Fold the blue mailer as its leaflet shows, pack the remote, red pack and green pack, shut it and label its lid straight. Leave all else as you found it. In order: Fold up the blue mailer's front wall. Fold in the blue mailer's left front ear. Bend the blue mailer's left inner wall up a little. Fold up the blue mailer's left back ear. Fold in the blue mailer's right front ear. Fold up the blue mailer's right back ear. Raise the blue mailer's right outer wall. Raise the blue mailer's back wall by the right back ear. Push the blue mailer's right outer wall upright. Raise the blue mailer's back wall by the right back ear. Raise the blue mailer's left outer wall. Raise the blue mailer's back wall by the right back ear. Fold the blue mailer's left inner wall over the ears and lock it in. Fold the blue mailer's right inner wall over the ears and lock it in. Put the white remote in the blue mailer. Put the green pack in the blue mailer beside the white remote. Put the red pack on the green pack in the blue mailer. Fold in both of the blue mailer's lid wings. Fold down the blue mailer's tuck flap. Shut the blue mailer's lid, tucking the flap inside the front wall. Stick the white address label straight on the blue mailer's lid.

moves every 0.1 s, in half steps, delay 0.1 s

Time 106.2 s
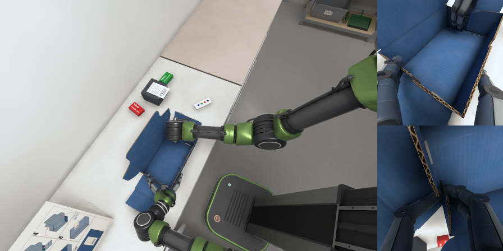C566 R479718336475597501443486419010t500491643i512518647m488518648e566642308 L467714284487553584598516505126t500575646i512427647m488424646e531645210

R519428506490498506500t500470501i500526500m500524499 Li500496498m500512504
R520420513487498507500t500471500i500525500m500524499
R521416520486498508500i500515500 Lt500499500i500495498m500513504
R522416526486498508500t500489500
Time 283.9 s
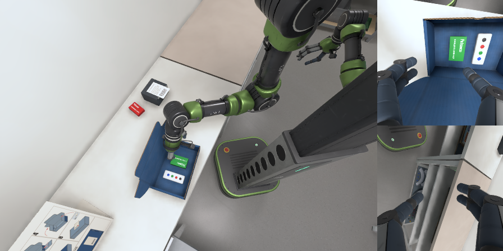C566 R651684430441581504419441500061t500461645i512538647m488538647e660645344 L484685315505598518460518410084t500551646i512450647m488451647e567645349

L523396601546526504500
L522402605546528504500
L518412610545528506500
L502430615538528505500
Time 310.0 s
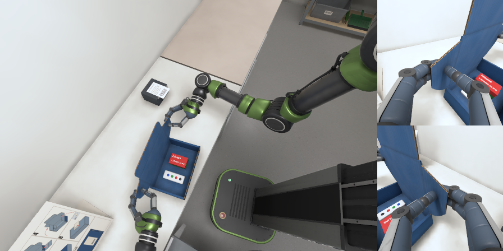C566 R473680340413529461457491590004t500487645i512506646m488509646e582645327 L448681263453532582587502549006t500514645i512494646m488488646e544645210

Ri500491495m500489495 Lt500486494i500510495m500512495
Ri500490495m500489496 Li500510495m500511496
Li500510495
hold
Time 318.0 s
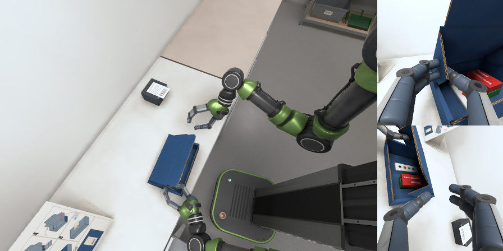C566 R502667331417547469444426538032t500475645i512524647m488524647e608645307 L474696269424499565564514576000t500509643i512491647m488494645e575646209

R477422433547494505500
R462430411545496506500
R444450390536498506500
R432474379529502505500
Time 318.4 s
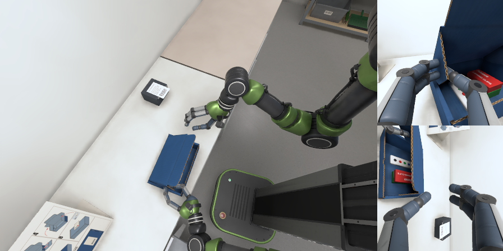C566 R499655323417553480444418515032t500475645i512524647m488524647e610645311 L474696269424499565564514576000t500509643i512491647m488494645e575646209

R425500373521506503500
R425520375516508500500
R434530387512510499500
R445532404510508499500
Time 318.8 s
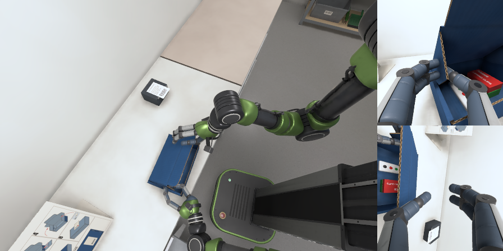C566 R488653304416554490445416504032t500475645i512524647m488524647e602646317 L474696269424499565564514576000t500509643i512491647m488494645e575646209

R465524435507506499500
hold
hold
hold
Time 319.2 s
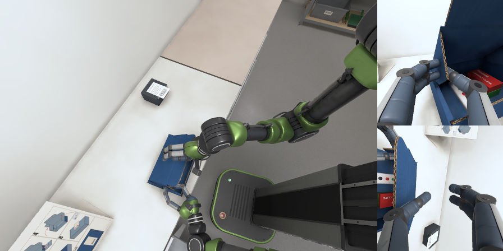C566 R480658292416555496445416503032t500475645i512524647m488524647e594647316 L474696269424499565564514576000t500509643i512491647m488494644e576646209

R503500499
hold
R505502498
R518512496501506498500
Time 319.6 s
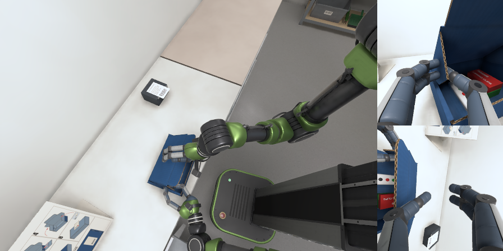C566 R480658292416555496445416503032t500475645i512524647m488524647e593647316 L474696269424499565564514576000t500509643i512491647m488494644e575646209

R536526492503512495500
R551538489504516493500
R558548486505518491500
R548558487505516491500
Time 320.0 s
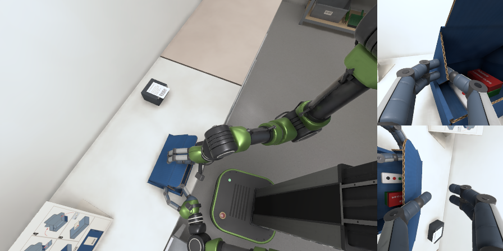C566 R485662291418557502443418505031t500476645i512524647m488524647e596647317 L474697269424500565564514576000t500510643i512492647m488494644e575646209

R534568491506512489500t500499501
R513572498503508490500t500498501 Lt500488495i500510496m500506498
R499572502503506490500
R494554503t500498501
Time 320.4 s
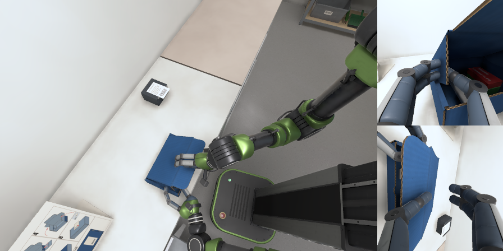C566 R490672289422561508439421507031t500476645i512524647m488524647e600647318 L474697269424500565564514576000t500510644i512494646m488494645e575646209

Lt500488494i500507497m500507496
R499514502500502500500
Rt500497501
hold
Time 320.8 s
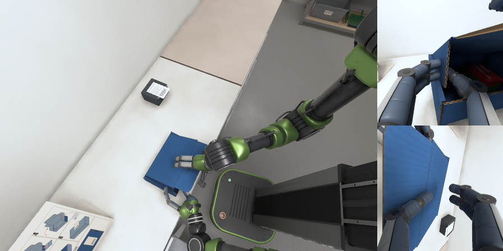C566 R489677290423563510437423508030t500477646i512524647m488524647e599647318 L474697269424500565564514575000t500510644i512494646m488494644e575646209

Rt500495501
hold
Rt500495500
Rt500495500
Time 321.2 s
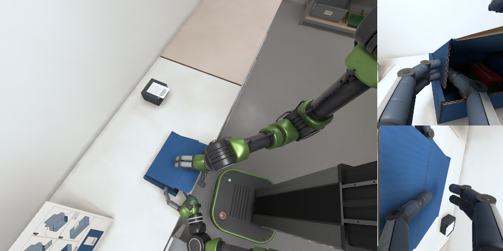C566 R489677290423563510437423508031t500476646i512524647m488524647e599647318 L474697269424500565564514575000t500510644i512494646m488494644e575646209

hold
R499498502 L501498498
R497494501t500495501 L501500498
R493486501501500503500 L499502497500498500500
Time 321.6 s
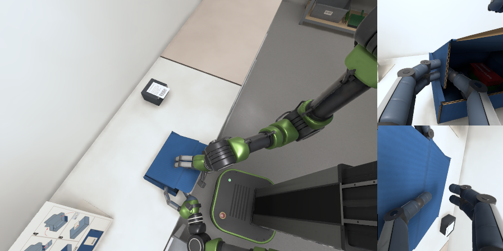C566 R489677290423563510437423508033t500474645i512524647m488524647e598647318 L474697269424500565564514575000t500510644i512494646m488494644e575646209

R491478500500500504500 L500504496501496498500
R488468501501502507500 L500506496503496499500
R487460500501502507500t500499500 L501508494504496497500
R487454500501502507500t500501500 L499510493504494497500
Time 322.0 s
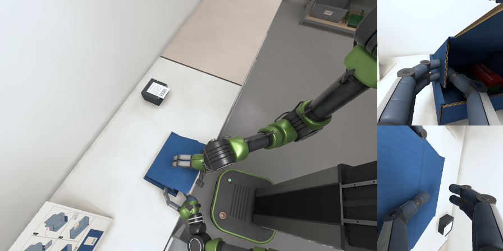C566 R487673290422561511439421508036t500472646i512524647m488524647e597647317 L473698269423499563563513577000t500510643i512493646m488495644e575646209

R485452499501502507500 L499510493503494499500
R485452499501502507500t500502500 L499510493503494499500
R485454499501502507500 L501510494503494499500
R488458498501502507500t500502500 L501508494
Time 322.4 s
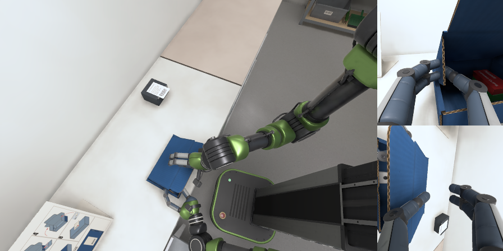C566 R484666290420559512442419509034t500473646i512524647m488524647e595647316 L473699268421499561561511579000t500509643i512492646m488495643e575646209

R489462499 L501510494503496499500
R492468498502500505500 L500508496503496499500
R494476499
R496486500501500503500
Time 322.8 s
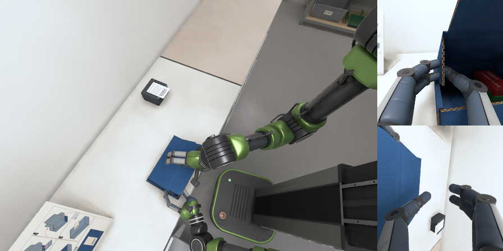C566 R482660289418557512444418508033t500475646i512524647m488524647e592647315 L473701267419499559559509580000t500509643i512493646m488495644e574646209

hold
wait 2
L503500499t500491496i500506498m500504499
L504500497t500497499i500502500m500502500
L506500497t500501500i500499500m500499500
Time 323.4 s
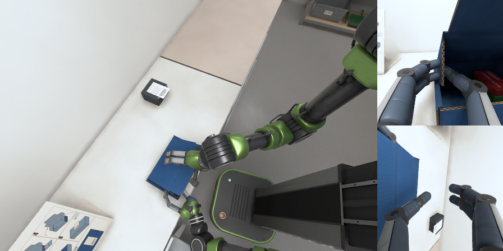C566 R482659289418556512445417508032t500475646i512524647m488524647e591647315 L473701267419499559558509581000t500509643i512492647m488494644e574646209

L510500494t500502500i500498500m500498500
L522500489
L535498482t500501500
L546498477t500499500
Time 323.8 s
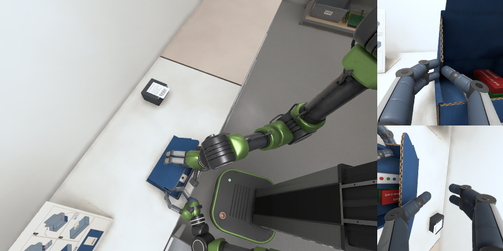C566 R482659289418556512445417508032t500475646i512524647m488524647e591647315 L474701265419499559558509581003t500511643i512490647m488492644e575646209

L551498478
L543498484501506494500
L534496496502514488500t500502501i500496500m500497501
L526496503503520481500t500504502m500495502
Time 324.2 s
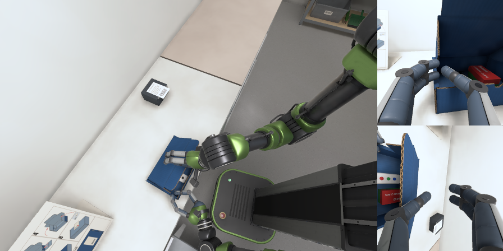C566 R482659289418556512445417508032t500475646i512524647m488524647e591647315 L481701262420500560560508580002t500511643i512490647m488492644e581645209

L521498507503522479500i500496500m500495502
Lt500503501m500496501
L510498503
hold
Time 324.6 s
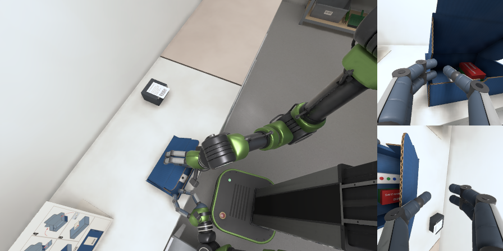C566 R482659289418556512445417508032t500475646i512524647m488524647e591647315 L484701263427507568568501574011t500515645i512486647m488487646e582645210

Rt500500499
hold
hold
R499498486t500495500i500504500m500504500 L490500515
R495496472500498500500t500493500i500505500m500505500 L479504530
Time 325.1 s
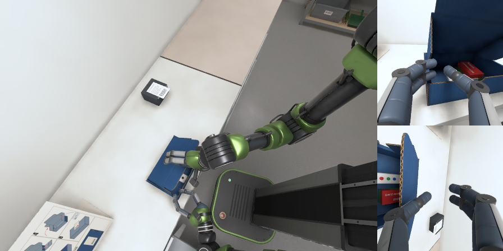C566 R482659289418556512445417508032t500475645i512524647m488524647e591647315 L485701263427507568568500573012t500515645i512486647m488486646e582645210

R491496461500496500500t500493500 L474506531
R489496458500494500500t500495500 L475508525
R487498457500494500500 L483510514
R487496457500494500500 L492512507
